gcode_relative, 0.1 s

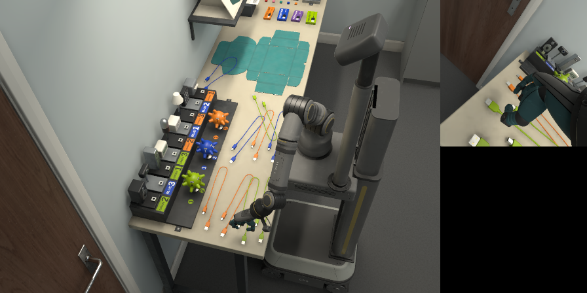R 253 428 54, 0 10 -100, 100 4 0, 16, tips 14 19 91, 14 60 92, 5 36 62. Base. Camera 19 1190 1491, 23 -60 -77, -96 -28 -7

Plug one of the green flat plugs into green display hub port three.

G91 G1 X0.0 Y0.0 Z0.0 A0.0 B0.0 C0.0 S16.0
